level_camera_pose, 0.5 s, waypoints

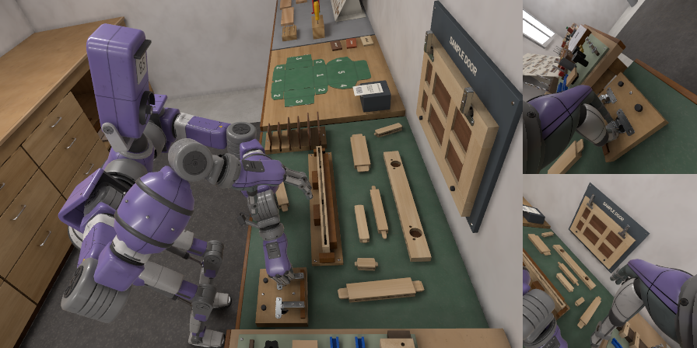R -65 541 509, 19 98 1, 95 -18 23, 96, tips 15 -12 123, 21 106 124, 4 106 125, -13 107 122. L -95 863 518, 25 97 6, 6 -8 99, 3, tips 16 -34 124, 16 -60 125, 6 -44 69, -10 -40 61. Base. Camera 908, -13 67 73, 98 19 0
R484635377519598501595482523096t500500500i500500500m500500500r500500500 L476716380525597506506492599003t500500500i500500500m500500500r500500500 B500500500

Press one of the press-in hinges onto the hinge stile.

L476709380525597506506492599000t504469485i507532483m500500495r500499496
